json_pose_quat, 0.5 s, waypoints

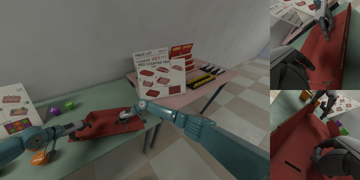R 501 39 797, 1 19 -98, 8 98 19, 0, tips 33 78 94, 29 110 121, 5 40 64. L 427 273 844, 12 -11 -99, -73 66 -16, 48, tips 16 -4 123, 15 -89 124, 6 -44 74. Base. Camera 145 -8 1387, 77 -7 -64, -9 -100 0
{"right": {"position": [0.501, 0.039, 0.797], "rotation": [0.001, 0.041, 0.995, 0.094], "gripper": 0.000, "thumb": [0.033, 0.078, 0.094], "index": [0.029, 0.110, 0.121], "middle": [0.005, 0.040, 0.064]}, "left": {"position": [0.427, 0.273, 0.844], "rotation": [0.032, -0.405, 0.911, -0.075], "gripper": 0.048, "thumb": [0.016, -0.004, 0.123], "index": [0.015, -0.089, 0.124], "middle": [0.006, -0.044, 0.074]}, "base": [0.000, 0.000, 0.000]}

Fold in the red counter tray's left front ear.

{"right": {"position": [0.498, 0.030, 0.772], "rotation": [0.002, 0.037, 0.998, 0.042], "index": [0.024, 0.075, 0.126]}, "left": {"position": [0.460, 0.227, 0.845], "rotation": [0.003, -0.350, 0.937, -0.014], "gripper": 0.047, "thumb": [0.012, -0.005, 0.123]}}
